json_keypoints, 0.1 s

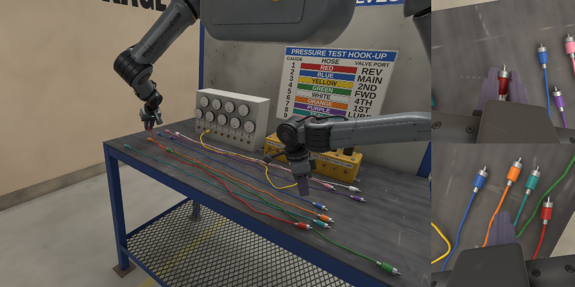R 123 -113 83, 21 -26 -94, -82 -57 -2, 0. L 127 741 82, 17 51 -84, 95 -32 0, 16. Base. Camera -564 -329 492, 70 61 -37, 67 -74 5
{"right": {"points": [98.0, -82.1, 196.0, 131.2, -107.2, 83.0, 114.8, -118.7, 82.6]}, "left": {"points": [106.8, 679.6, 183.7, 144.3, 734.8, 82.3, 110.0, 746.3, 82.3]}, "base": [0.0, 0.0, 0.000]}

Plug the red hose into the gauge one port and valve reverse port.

{"right": {"points": [100.5, -81.7, 195.4, 134.2, -106.4, 82.5, 118.0, -118.1, 82.0]}, "left": {"points": [107.3, 678.8, 184.4, 138.1, 735.7, 82.7, 119.1, 742.4, 82.8]}, "base": [-0.1, -0.1, 0.000]}
